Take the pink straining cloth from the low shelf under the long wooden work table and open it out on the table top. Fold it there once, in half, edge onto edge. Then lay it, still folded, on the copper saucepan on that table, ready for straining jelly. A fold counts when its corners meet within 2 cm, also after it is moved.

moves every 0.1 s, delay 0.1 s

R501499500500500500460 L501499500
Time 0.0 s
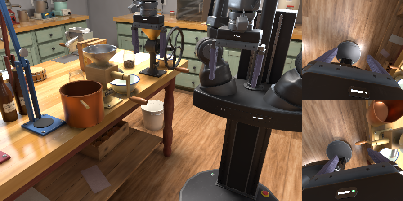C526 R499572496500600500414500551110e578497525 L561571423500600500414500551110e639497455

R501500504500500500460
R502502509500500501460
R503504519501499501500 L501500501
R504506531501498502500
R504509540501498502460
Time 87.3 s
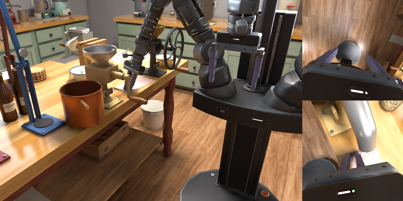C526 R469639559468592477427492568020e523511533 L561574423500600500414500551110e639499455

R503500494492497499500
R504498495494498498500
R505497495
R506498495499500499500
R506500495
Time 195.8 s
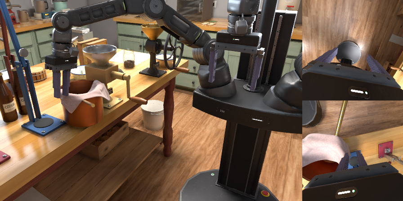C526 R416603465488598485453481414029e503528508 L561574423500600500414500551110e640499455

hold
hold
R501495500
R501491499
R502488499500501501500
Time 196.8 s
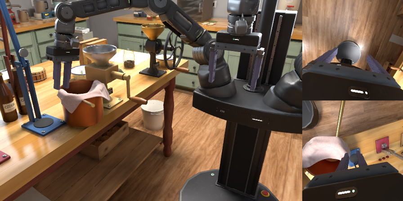C526 R418592467481597486442477422029e509520511 L561574423500600500414500551110e640499455

R517480516498515503500
R519483518498516502500
R518486518499515502500
R517489515499512501500
R512492511499508501500
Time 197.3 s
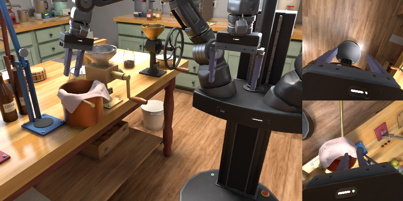C526 R427584476473596489424472441029e522509519 L561574423500600500414500551110e639499455

R508494507500505501500
R505497503500503500500
hold
hold
R499497502500501500507
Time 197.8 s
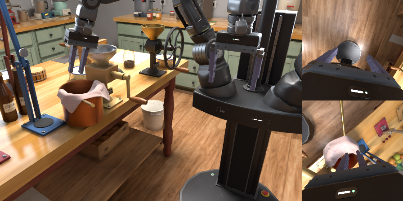C526 R429583478472596490421471445029e524508520 L561574423500600500414500551110e639499455

R495496505499504501500
R490496509498507501500
R485495513497510501500
R480493516496513501500
R478492517496515502500
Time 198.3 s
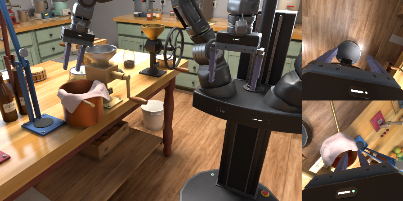C526 R420581484469595491413468462036e521510520 L561574423500600500414500551110e639499455

R478492517496516502500
R478492518496516502500
R479493517496514502500
R482494514497512502500
R488495510498508502500
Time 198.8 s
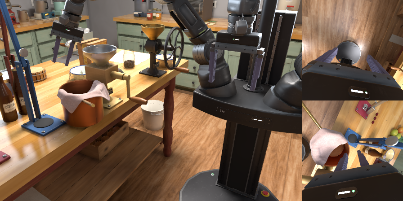C526 R409578492464593493408464487036e516514518 L561574423500600500414500551110e640499455

R494496506499505501500
R498498503
hold
R502498501500500501500
R502498501
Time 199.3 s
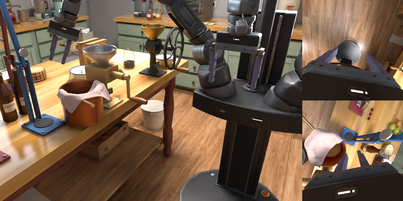C526 R407577494463593494408463491036e515515517 L561574423500600500414500551110e640499455

hold
R501499501
R501498506500501500500
R500496515500502501500
R499492528501504503500
